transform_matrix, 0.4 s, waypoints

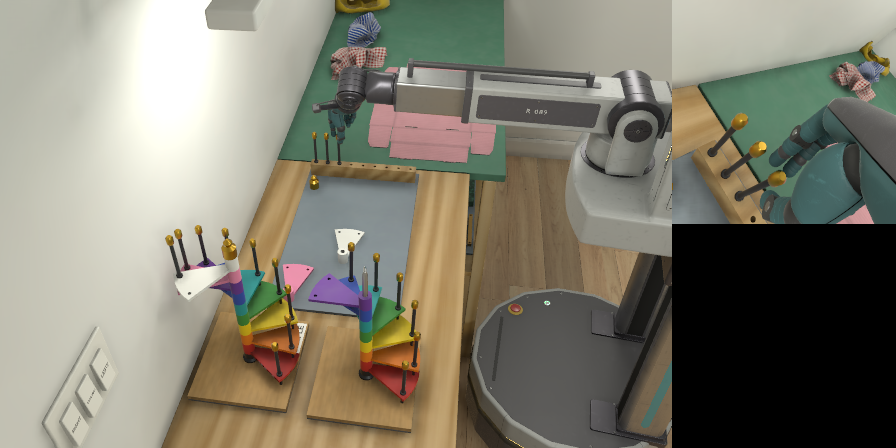R 725 -20 961, -1 3 -100, 49 -87 -3, 22, tips 15 29 122, 24 65 123, 6 65 123, -9 31 79, -18 32 70. Base. Camera 290 1380 1966, 23 -71 -67, -96 -27 -4
matrix: 0.871 0.492 -0.009 0.725 0.492 -0.870 0.026 -0.020 0.005 -0.027 -1.000 0.961; gripper: 0.022; thumb: 0.015 0.029 0.122; index: 0.024 0.065 0.123; middle: 0.006 0.065 0.123; ring: -0.009 0.031 0.079; little: -0.018 0.032 0.070
base: 0.000 0.000 0.000

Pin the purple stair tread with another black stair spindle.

matrix: 0.871 0.492 -0.009 0.726 0.492 -0.870 0.026 -0.020 0.005 -0.027 -1.000 0.958; gripper: 0.015; thumb: 0.015 0.033 0.121; index: 0.024 0.061 0.122; middle: 0.007 0.062 0.122; ring: -0.009 0.031 0.077
